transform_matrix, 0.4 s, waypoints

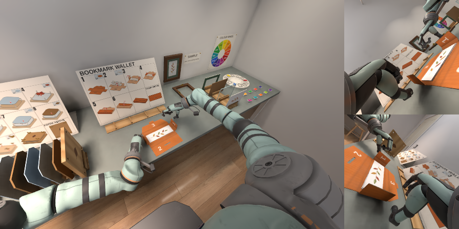R 540 -322 41, 13 31 -94, 38 86 34, 36, tips 13 6 93, 13 72 94, 5 37 62. L 481 -119 44, 63 -30 -72, -65 31 -69, 1, tips 13 -15 104, 16 -27 66, 5 -30 61. Base. Camera 126 -47 578, 57 -41 -72, -53 -85 6
right matrix: -0.914 0.385 0.130 0.540 0.406 0.859 0.313 -0.322 0.009 0.339 -0.941 0.041; gripper: 0.036; thumb: 0.013 0.006 0.093; index: 0.013 0.072 0.094; middle: 0.005 0.037 0.062
left matrix: -0.430 -0.649 0.628 0.481 -0.903 0.312 -0.296 -0.119 -0.003 -0.694 -0.720 0.044; gripper: 0.001; thumb: 0.013 -0.015 0.104; index: 0.016 -0.027 0.066; middle: 0.005 -0.030 0.061
base: 0.000 0.000 0.000

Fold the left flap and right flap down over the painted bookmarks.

right matrix: -0.914 0.385 0.130 0.540 0.407 0.859 0.312 -0.322 0.009 0.338 -0.941 0.041; gripper: 0.037; thumb: 0.013 0.005 0.094; index: 0.013 0.074 0.095; middle: 0.005 0.037 0.063
left matrix: -0.428 -0.653 0.625 0.483 -0.904 0.313 -0.292 -0.120 -0.005 -0.690 -0.724 0.044; index: 0.016 -0.027 0.067; middle: 0.005 -0.029 0.061
base: 0.000 0.001 0.000
